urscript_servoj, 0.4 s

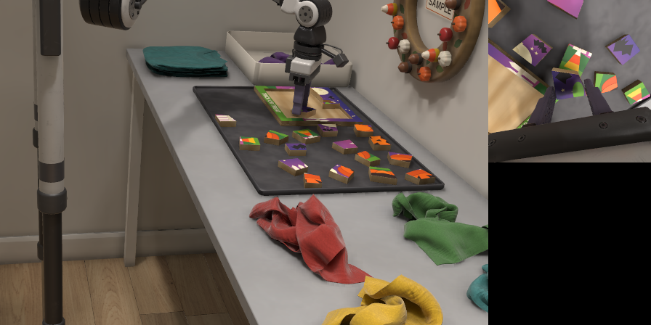R joints -59 103 101 113 82 75 -18, 694 28 79, 0 0 -100, -56 -83 0, 47. Torso joints 595. Base. Camera 53 -1532 663, 29 87 -41, 96 -27 11
servoj([-1.0216, 1.8054, 1.7620, 1.9773, 1.4264, 1.3081, -0.3143])
rq_move(145)
set_torso([0.595])
set_base([0.000, 0.000, 0.0000])

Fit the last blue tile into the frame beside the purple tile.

servoj([-0.9667, 1.7248, 1.7736, 1.5887, 1.4283, 1.3678, 0.5293])
rq_move(165)
